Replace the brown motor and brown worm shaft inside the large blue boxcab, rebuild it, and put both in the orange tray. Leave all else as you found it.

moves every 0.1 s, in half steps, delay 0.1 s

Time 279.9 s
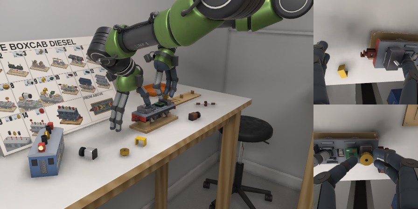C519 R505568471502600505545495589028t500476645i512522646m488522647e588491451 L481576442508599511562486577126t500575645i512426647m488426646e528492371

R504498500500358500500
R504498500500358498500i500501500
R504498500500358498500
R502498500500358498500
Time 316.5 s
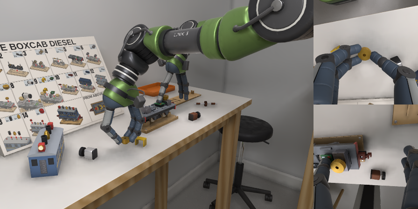C519 R512573481491599489562514577126t500425646i512574647m488574647e595493455 L478577408504600504422506437013t500516644i512484646m488486646e548499357

L515476545508388499500i500510497
L517476547510382499500t500492497i500508497m500506498
L515478549512380501500t500493497i500507497m500505498
L513482551514380501500t500494498i500506497
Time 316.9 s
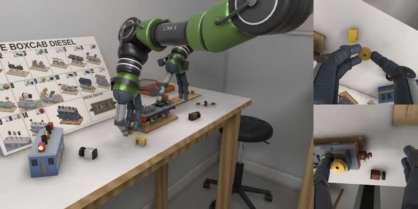C519 R512573481491599489562514577126t500425646i512574647m488574647e595493455 L480574414501599510466510406014t500516645i512484647m488486646e542497364

Rt500515504 L511484551516380501500i500506498m500504499
L510486553516380499500i500507498m500505498
L509484551514380497500t500492497i500508497m500506498
L511478547511380491500
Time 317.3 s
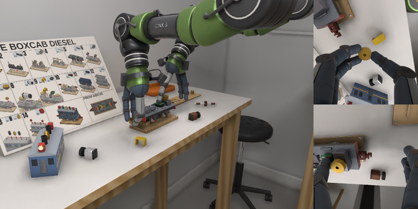C519 R512573481491599489562514577126t500425645i512574647m488574647e595493455 L482571425488598516546520414015t500517645i512484646m488486646e538496369

L517474543505380488500
Rt500514505 L519470541501380484500
L519472541499380482500
L519472543497380482500
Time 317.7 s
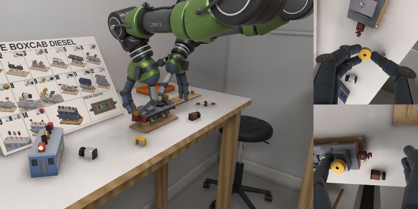C519 R512573481491599489562514577126t500425645i512574647m488574647e595493455 L485567433484598509593518469014t500517644i512484646m488486646e535494371

L515474549497380486500
L514476553497380488500
L514484555499378492500
Rt500515506 L514492555502378494500
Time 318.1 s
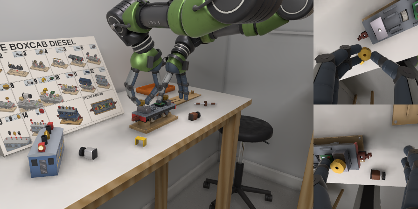C519 R512573481491599489562514577126t500425645i512574647m488574647e595493455 L487562441490599497591510540014t500517644i512484646m488486646e534494373

L515502549504386496500
L515510541506400498500
L512512527506426498500
L507510512506460500500
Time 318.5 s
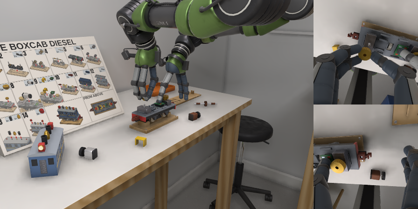C519 R512573481491599489562514577126t500425646i512574647m488574647e595493455 L490562450498600493543507590014t500517644i512484646m488486646e538495372

hold
hold
hold
hold
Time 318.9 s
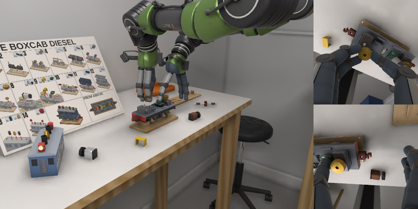C519 R512573481491599489562514577126t500425646i512574647m488574647e595493455 L491563452499600495527505596014t500517644i512484646m488486646e539495370

Rt500515505
L498502500
L490506499498500500500
Rt500515504 L488510499498492500500
L490510499498482500500
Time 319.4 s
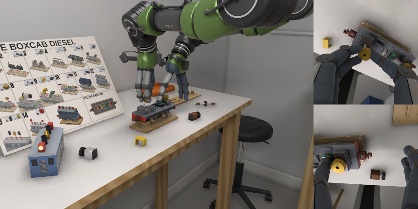C519 R512573481491599489562514577126t500425646i512574647m488574647e595493455 L490564452499600495527505596014t500517644i512484646m488486646e539495371

L496508500500468502500
L500506502500456502500
L502506502500448502500
L500508500500442500500
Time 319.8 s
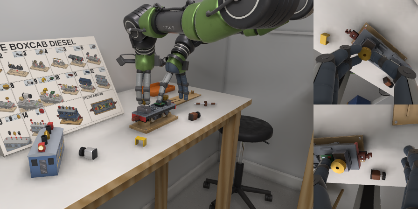C519 R512573481491599489562514577126t500425645i512574647m488574647e595493455 L489566452500600494506506600014t500517644i512484646m488486646e540496370

L500508500500442500500
Rt500514505 L500508500500444500500
L500506500500458502500
L500504500500476502500
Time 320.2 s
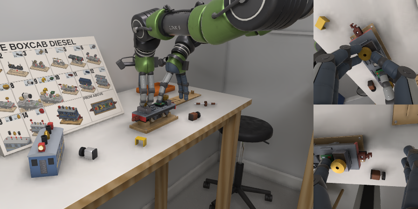C519 R512573481491599489562514577126t500425645i512574647m488574647e595493455 L489567452502600494475506597014t500517644i512484646m488486646e542496369

hold
hold
Rt500515506
hold
L502500500500516500500
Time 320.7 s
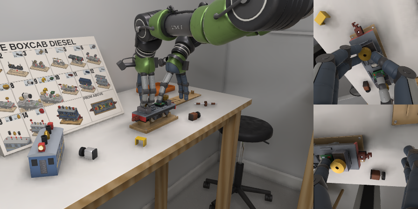C519 R512573481491599489562514577126t500425645i512574647m488574647e595493455 L489568452501600495465506594014t500517644i512485646m488486646e543496369

L500500502502546500500
L502498502502582500500
L502498502500612500500
L502500500500630500500t500491497i500509497m500507497
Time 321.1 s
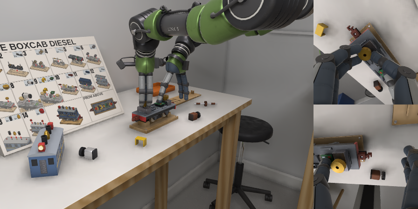C519 R512573481491599489562514577126t500425646i512574647m488574647e595493455 L489567452500600494497506600014t500517644i512484646m488487646e541496369

Rt500514505 L502500500500640498500
L504498498502642498500
Rt500514504 L504498498500642498500t500490497
L504500498500642498500
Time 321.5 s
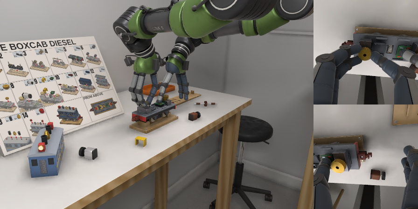C519 R512573481491599489562514577126t500425646i512574647m488574647e595493455 L489568452496600496573506568014t500516644i512484646m488487646e534492376

L504500498498642498500
L502500496498642498500
L502500496498642498500
L502500496498644500500t500493497i500509497m500507498
